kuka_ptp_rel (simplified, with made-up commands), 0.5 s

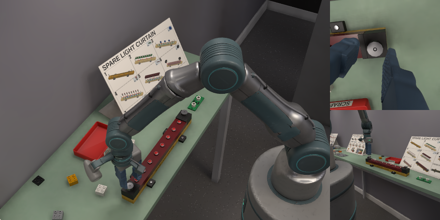R joints -23 37 103 -1 40 51, 540 213 101, 0 -1 -100, 46 89 0, 37. Torso joints 245. Base. Camera 75 899 1276, 30 -64 -71, -91 -42 0

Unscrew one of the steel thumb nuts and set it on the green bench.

PTP_REL {A1 0.06, A2 1.03, A3 0.10, A4 -0.02, A5 -1.11, A6 -0.03}
